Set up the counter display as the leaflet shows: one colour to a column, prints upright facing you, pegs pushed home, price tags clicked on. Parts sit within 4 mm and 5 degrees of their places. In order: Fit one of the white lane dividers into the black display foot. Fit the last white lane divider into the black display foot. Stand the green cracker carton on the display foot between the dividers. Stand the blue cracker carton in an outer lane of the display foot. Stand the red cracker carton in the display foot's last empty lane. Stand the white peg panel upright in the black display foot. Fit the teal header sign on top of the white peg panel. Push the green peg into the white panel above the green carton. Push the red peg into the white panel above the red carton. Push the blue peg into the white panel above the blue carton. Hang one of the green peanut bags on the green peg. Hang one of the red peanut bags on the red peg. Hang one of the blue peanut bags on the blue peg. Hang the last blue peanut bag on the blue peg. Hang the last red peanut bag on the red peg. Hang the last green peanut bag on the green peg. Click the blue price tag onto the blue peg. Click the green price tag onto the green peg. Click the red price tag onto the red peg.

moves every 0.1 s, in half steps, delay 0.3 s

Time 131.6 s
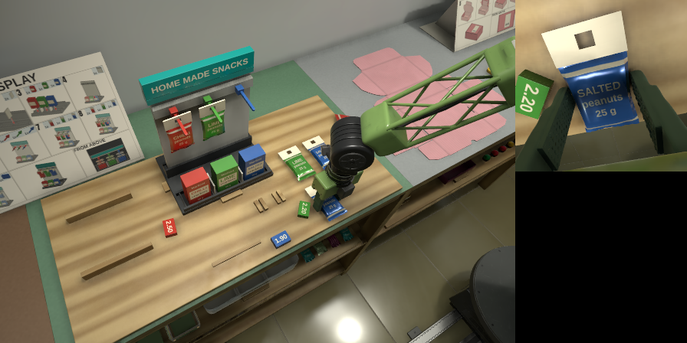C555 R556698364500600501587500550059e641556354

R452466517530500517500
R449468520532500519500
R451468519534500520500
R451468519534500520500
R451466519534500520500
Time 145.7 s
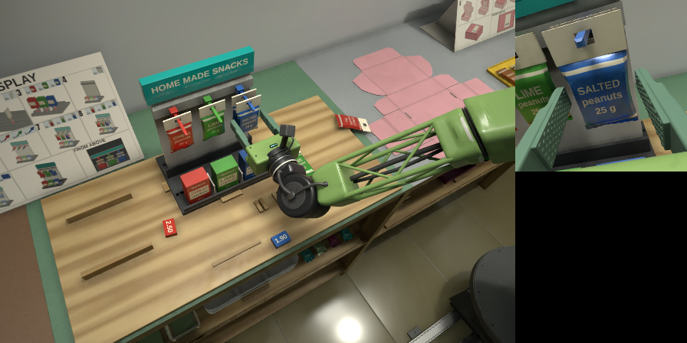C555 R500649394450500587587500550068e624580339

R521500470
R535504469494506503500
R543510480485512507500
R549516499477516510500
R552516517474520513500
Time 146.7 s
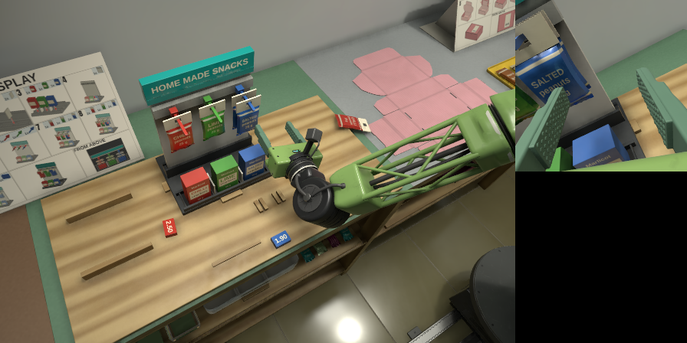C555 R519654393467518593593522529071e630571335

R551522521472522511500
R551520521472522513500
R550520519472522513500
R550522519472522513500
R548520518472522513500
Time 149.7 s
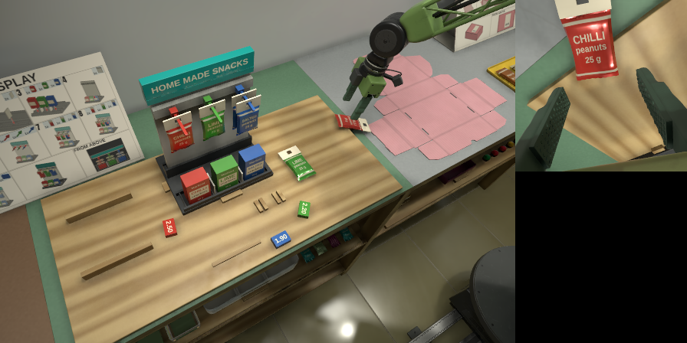C555 R579683438481598492510494401071e666545400

hold
R500498500
hold
R502502500
R506516497
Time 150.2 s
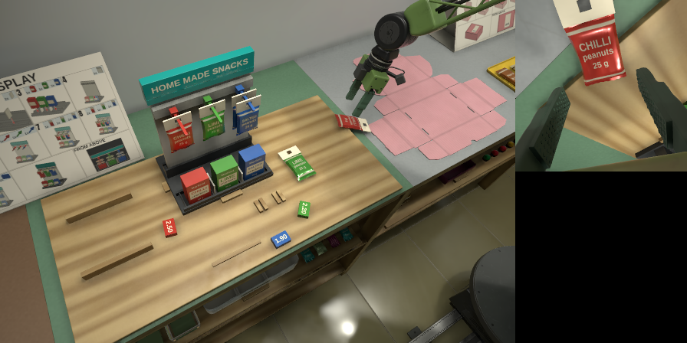C555 R580684440478597488506489401071e668545403

R509534494500500498500
R509548494500498498500
R509554494
R507550495
R503542495
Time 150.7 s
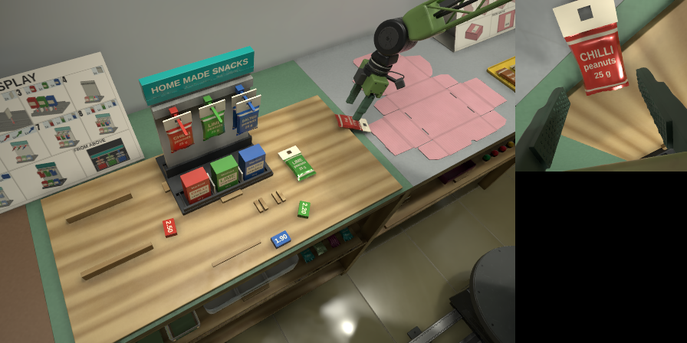C555 R582690439479597487506488401071e666548404

R501528496
R502518498
R500508498
hold
R500500500
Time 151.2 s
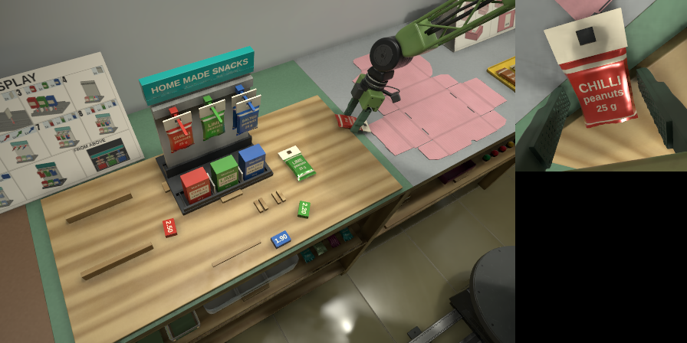C555 R583700438479597487507488401071e662552406

hold
R500500500500500500482
hold
hold
hold
R500496500
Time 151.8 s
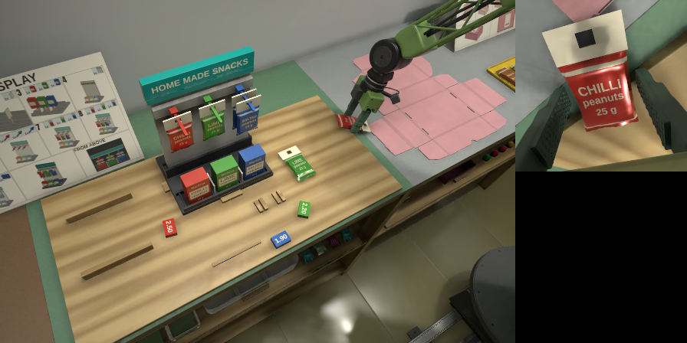C555 R583700438479597487507488401059e662553406

R498478498500498498500
R495460493504496497500
R482460477511488494500
R466468461519480490500
R457476455524476489500
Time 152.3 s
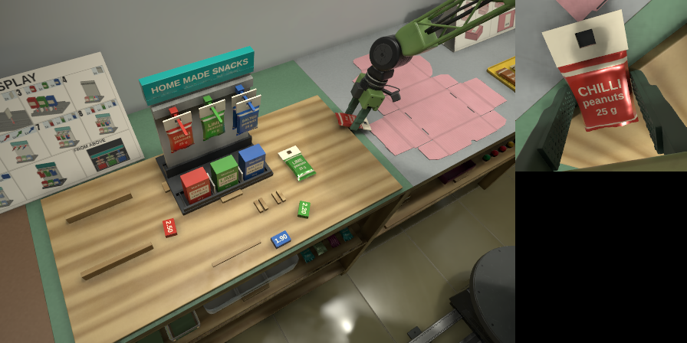C555 R582696437480597488508489401059e663550404

R457476455526476489500
R455478453526476489500
R455478453524476489500
R457476453524476489500
R455476455524476489500
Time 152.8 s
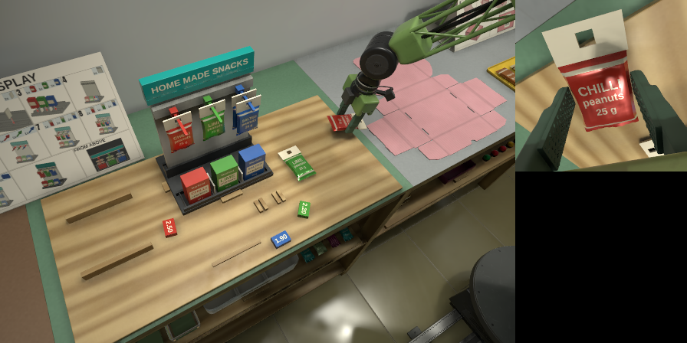C555 R570688424491599508532510406059e657548388

R455476453526476487500
R455474455526476487500
R455474453524474489500
R455474453524474489500
R453474454526476489500
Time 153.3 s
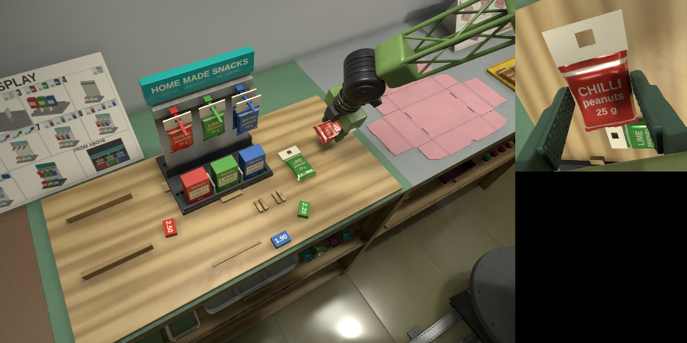C555 R558681412497595530554526420059e650550372

R453474454526476489500
R451474454524476489500
R451474454524476489500
R449476456524474489500
R445478457524474489500
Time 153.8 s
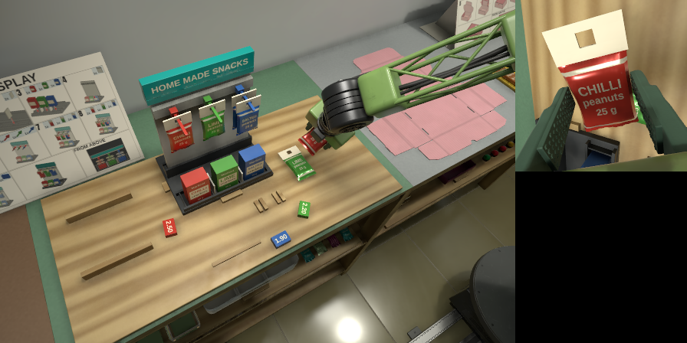C555 R545674399497586550574536443059e643554356

R442480462526476489500
R438482463526476489500
R435486467526474489500
R433488470524474489500
R431488470524476489500
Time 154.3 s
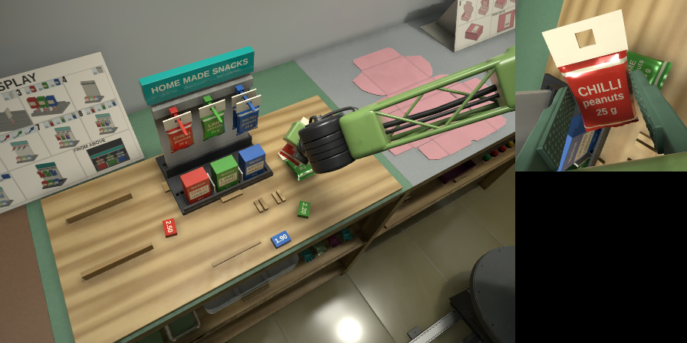C555 R531668389492574567587537468059e635563343

R431488468526476489500
R429490468526474489500
R429488468524474489500
R429488468525474491500
R431488466527474491500
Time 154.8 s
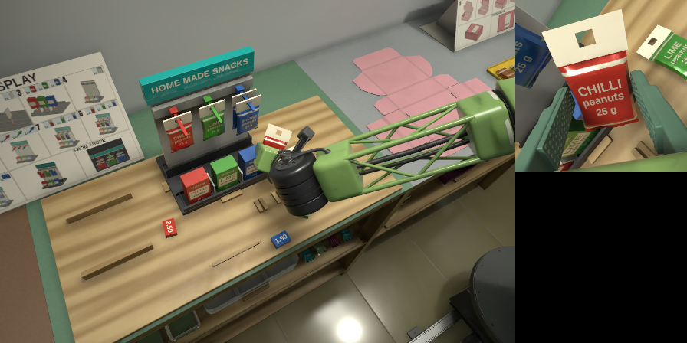C555 R512665380482558579595531498059e626576333

R431488466526474489500
R429490466524474489500
R427488467524474489500
R428488464524474489500
R431490466525476491500
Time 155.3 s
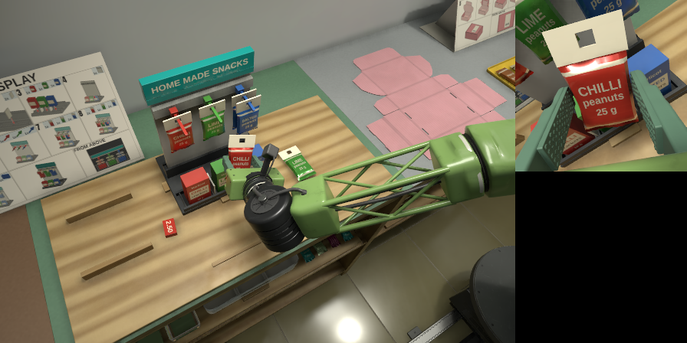C555 R493661371468542585595518527059e619591325

R437490469523478492500
R453494478517482493500
R471494485511488496500
R486496492506494499500
R495500497
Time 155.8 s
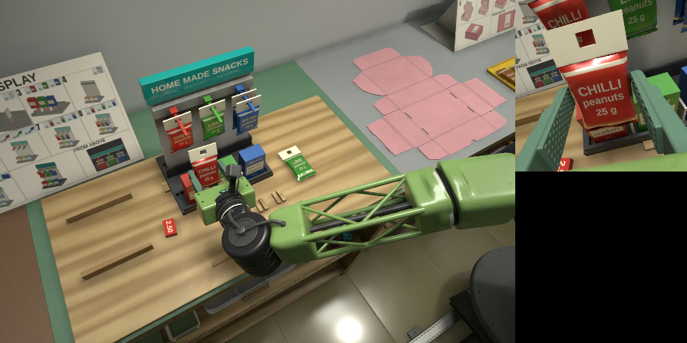C555 R476659362454528584588501548059e614605320

hold
hold
R498494502502500502500
R497488507507500505500
R494478509516498509500
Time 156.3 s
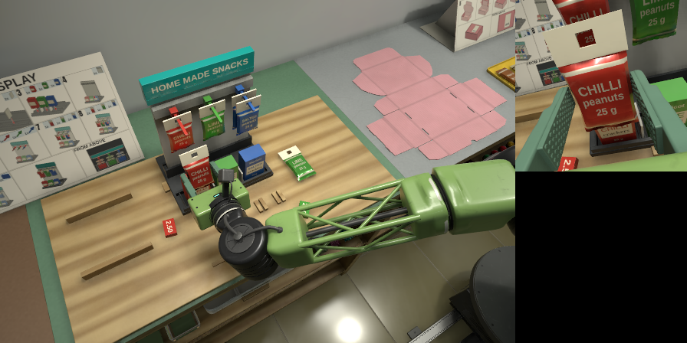C555 R474658361452526584587500550059e613606320

R492468512523498512500
R489464516523500512500
R488468521521500512500
R484480525516500509500
R481488532509500504500
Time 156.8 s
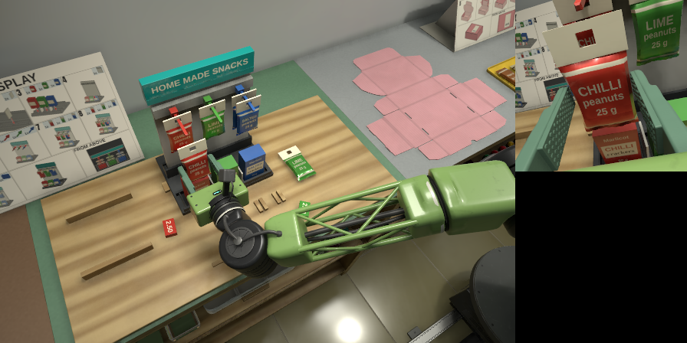C555 R471651364450507586586500550059e613608321

R480494536
R482496536
R484502525
R489504516
hold
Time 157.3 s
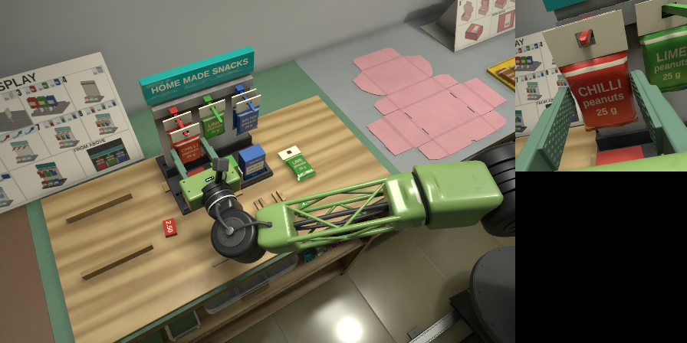C555 R467648373450501586586499550059e610616326

R499500504
hold
hold
R500502500500500500510
R500502500500500500509
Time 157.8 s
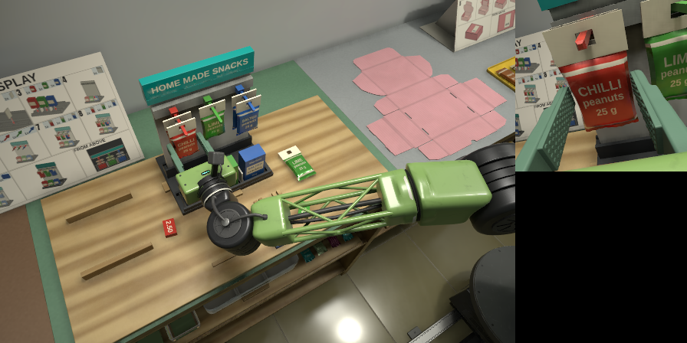C555 R465648375449501586586500551059e609618327

R500500500
hold
R502500498500500500503
R511502482
R521502468
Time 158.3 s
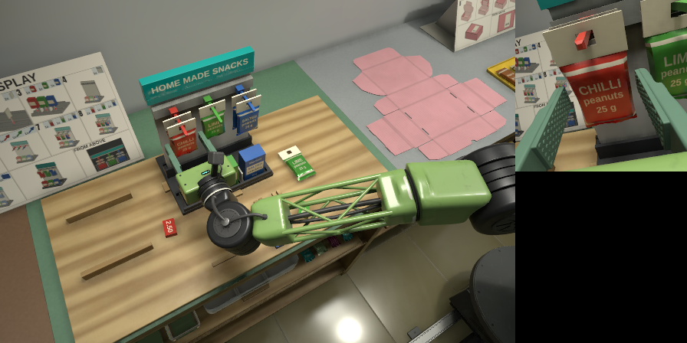C555 R465648375449501586586499551068e609618327

R535502469493500495500
R548508483482500491500
R559510501475500486500
R560520517468502481500
R562520527466502480500
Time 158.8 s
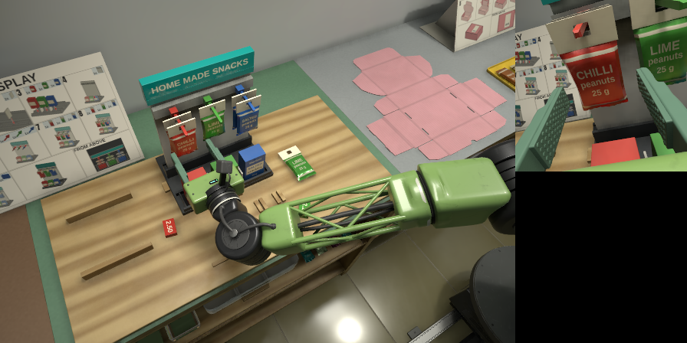C555 R473650369449507586586500551071e613605324

R562518525466500480500
R563518523466500480500
R564520525466502480500
R563520523466502480500
R561522521464502480500
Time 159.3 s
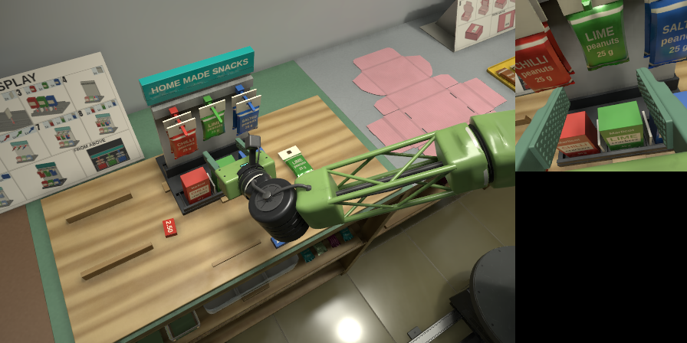C555 R490655375453540579586500551071e624581330

R561526521464502480500
R561530519466500480500
R558534518466500480500
R558536518466500480500
R556540516466500480500
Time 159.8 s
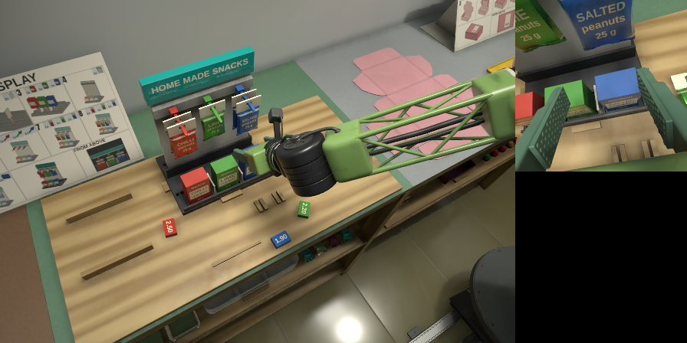C555 R507662381464570562586500550071e633566340

R558540516466500480500
R558542516466500480500
R558542516465500478500
R557540514465500478500
R555538514466500480500
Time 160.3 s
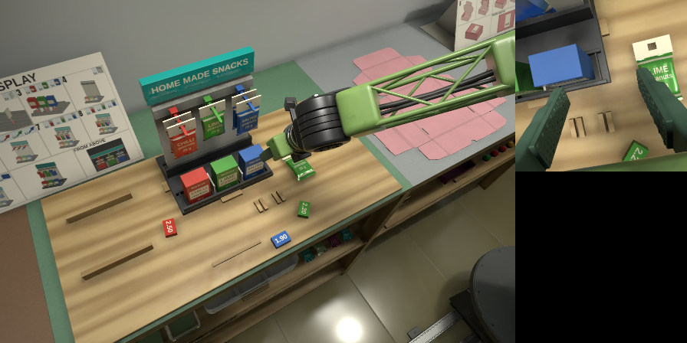C555 R523672385479591536586500550071e638560352

R555536514466502482500
R551534513468500481500
R538524509477500486500
R523516506486500490500
R513508502493500495500
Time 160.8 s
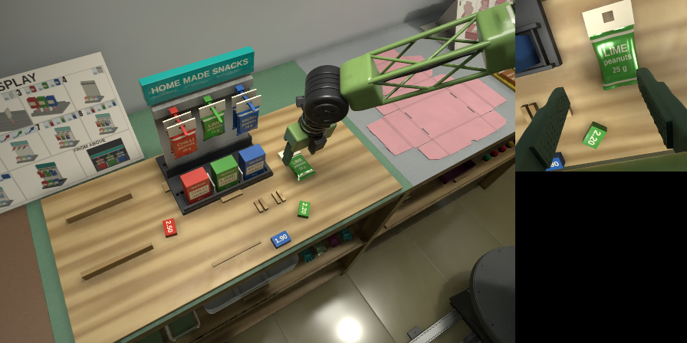C555 R538682389496600507587500550071e639561365

hold
hold
hold
hold
hold
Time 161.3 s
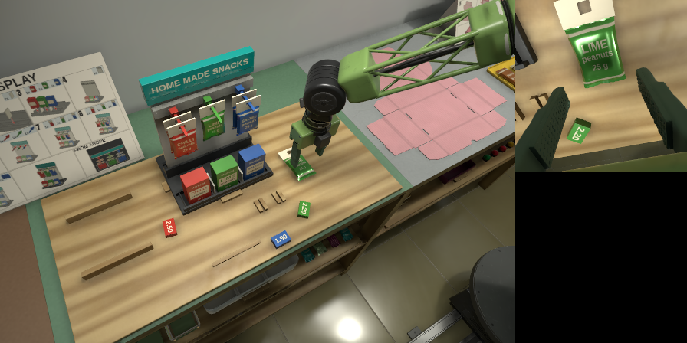C555 R542684389500600501587500550071e639562368

R495516507
R493532516
R491546518
R491548516
R492548514
R494538511
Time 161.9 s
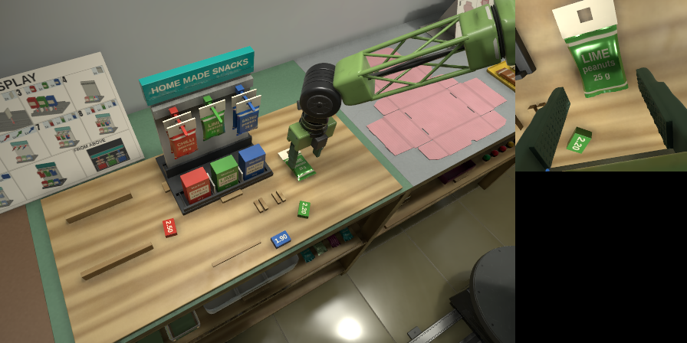C555 R540691392500600500587500550071e636566370

R497526505
R498518502
hold
R498500500
hold
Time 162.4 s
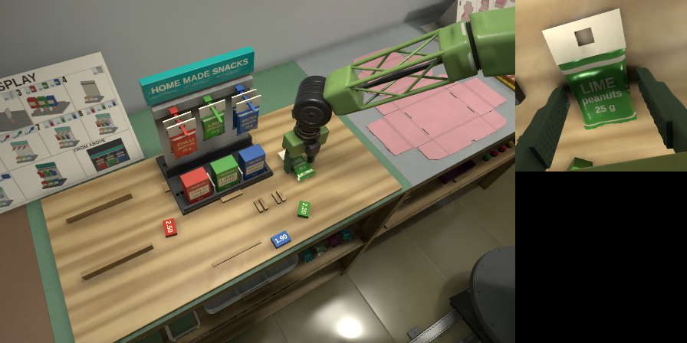C555 R539699394500600501587500550071e633572372

hold
R500500500500500500482
hold
hold
hold
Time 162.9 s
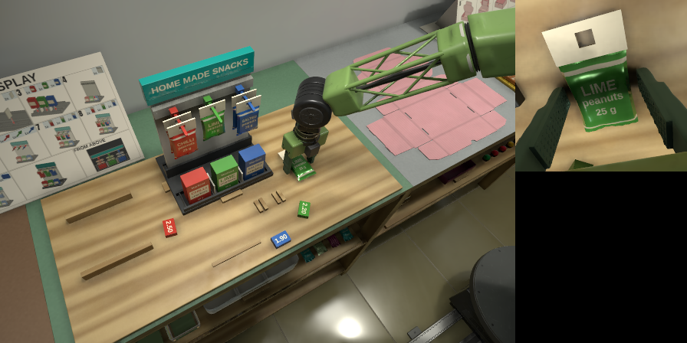C555 R539699394500600501587500550070e633572372

R500496500
R500476498
R499454494505500503500
R498448480516500509500
R496452466527500513500
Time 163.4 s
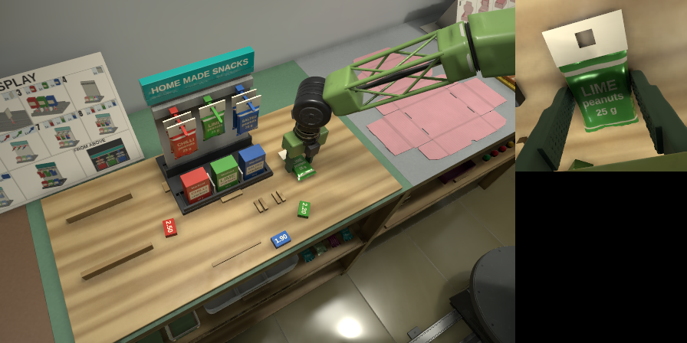C555 R539696394500600501587500550059e633571371

R491456461532500517500
R487456462532500519500
R479458465532500519500
R470462469534500518500
R459466475534500518500
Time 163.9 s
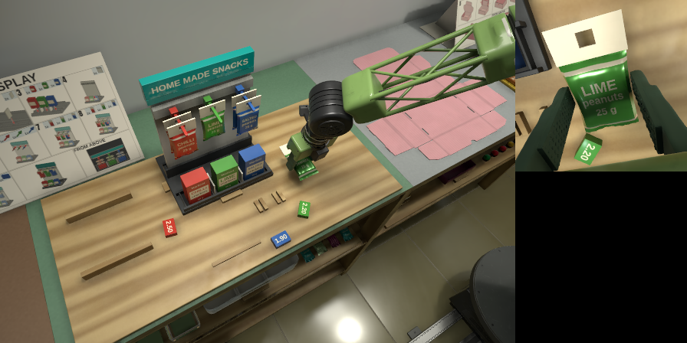C555 R536683385485596526587500550059e640559358

R447470479532500519500
R440472485532500519500
R436472485534500518500
R434472486534500518500
R434472486534500520500
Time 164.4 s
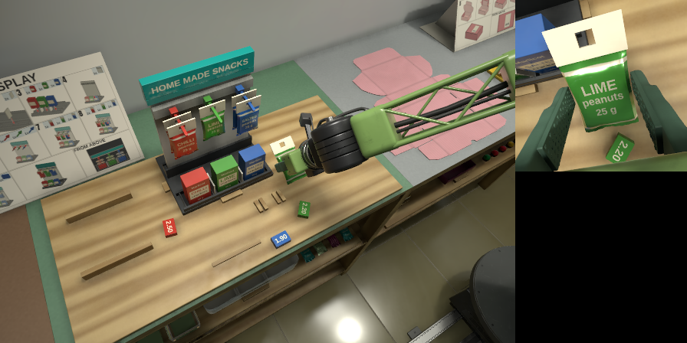C555 R525675380472582550587500550059e639558344

R434472486534500520500
R436468485534500520500
R436470485534500518500
R436470485534500518500
R438472485534500518500
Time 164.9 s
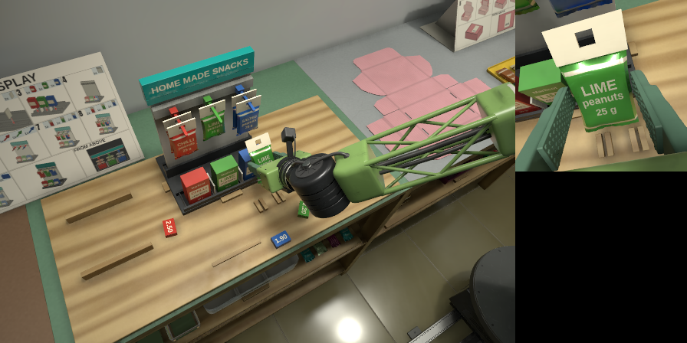C555 R507667375459557571587500550059e631569333

R445474486532500519500
R459480489523500514500
R474486493514500510500
hold
hold
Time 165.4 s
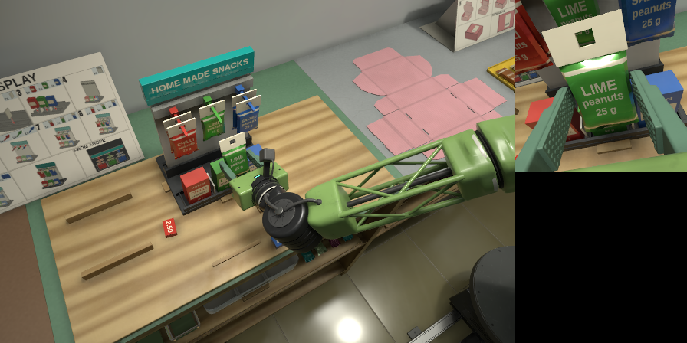C555 R491659371452528583587500550059e623584326

R500498502502500500500
hold
hold
R498496502502500502500
R497488505507500505500
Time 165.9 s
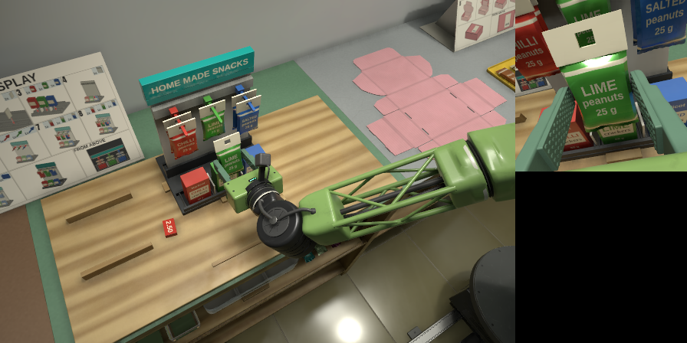C555 R491658371452526584587500550059e622586325

R496478509516500509500
R492470512523500512500
R489468516525500512500
R489468520523500512500
R486476525516500509500
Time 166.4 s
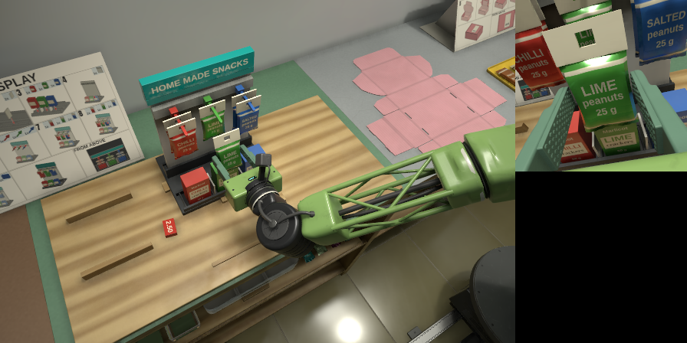C555 R489653373451511586587500550059e621588326

R481486532509500504500
R480494536
R482498536502500502500
R485502527
R489504518
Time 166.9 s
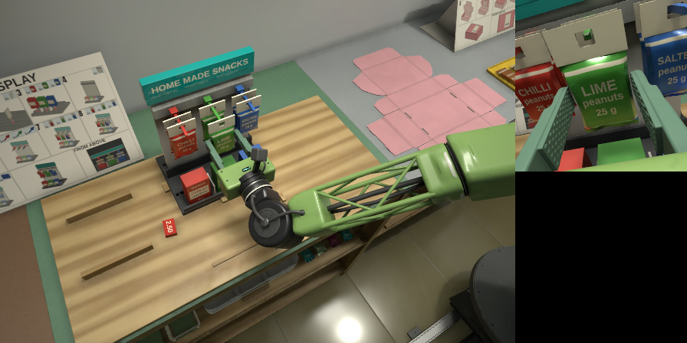C555 R485648380451500587587499549059e618593330

hold
R498500502
hold
hold
R500500500500500500510
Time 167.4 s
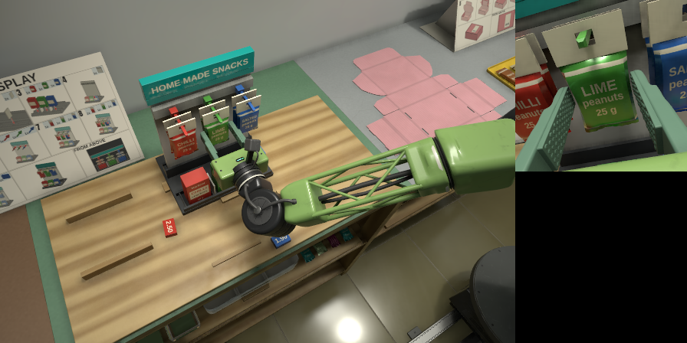C555 R483649384451499587587499549059e617596332

R500500500500500500509
hold
hold
R502500498
R511500482
R522500465498500498500
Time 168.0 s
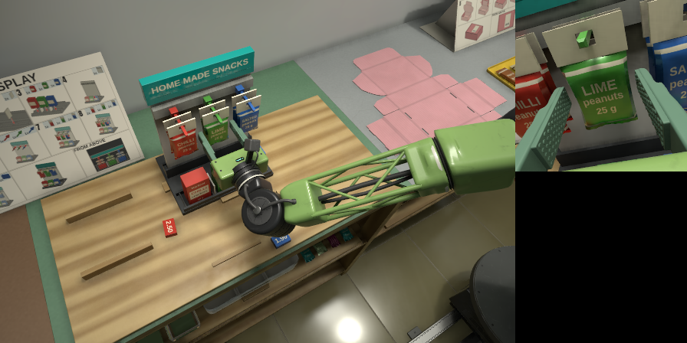C555 R483649384451499587587499549068e616596333

R530506454491500496500
R532518453484500491500
R531526458475502484500
R532532466468502481484
R530534466466500482500
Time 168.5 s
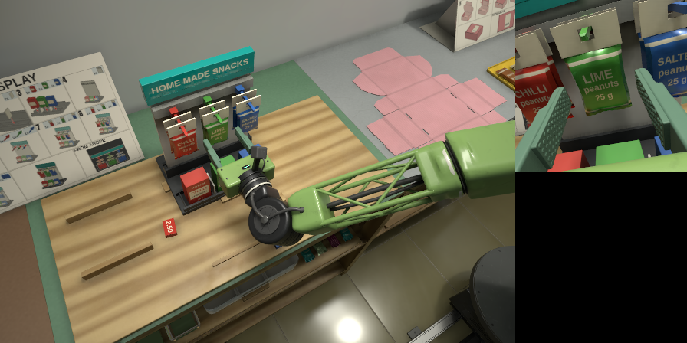C555 R489651375450506587587499550068e620589327

R530534466466500482500
R530534466466500480500
R530534466466500480500
R532534466466500480500
R532532466466500482500
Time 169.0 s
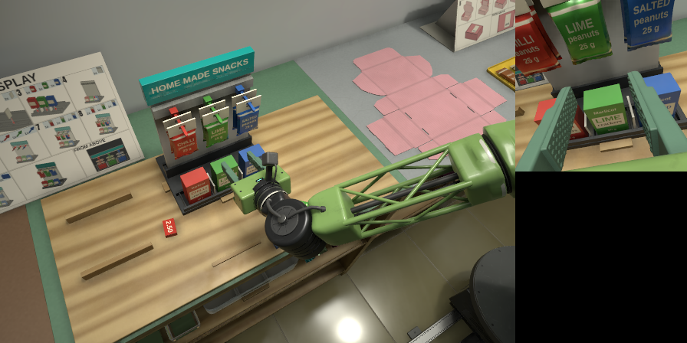C555 R496659366454537581587499550052e626578324

R532530464464502482500
R532532464464502480500
R534530463466500480500
R534528461466500480500
R534530461466500480500
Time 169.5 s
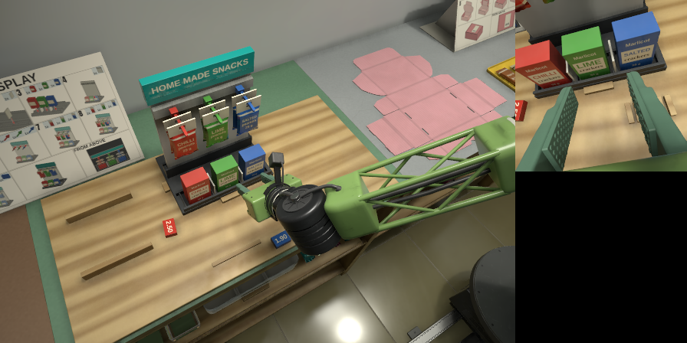C555 R505668357464567564587500549052e630571325

R534532461466500480500
R536528461466500480500
R535528459466500480500
R536526461466500480500
R536526461466500480500
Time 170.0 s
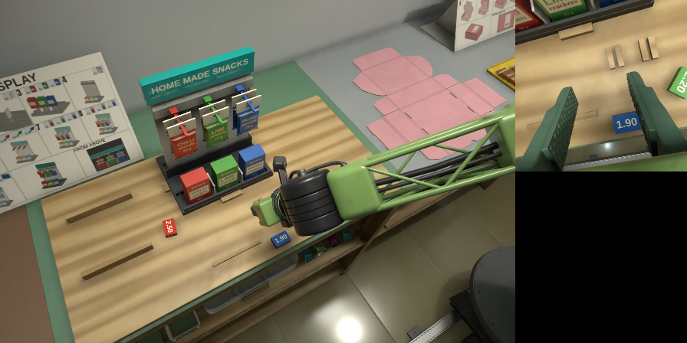C555 R515676346478589539587499550052e632568328

R534524463466500482500
R532522464468500483500
R524516473477500486500
R515510483484500491500
R507506493
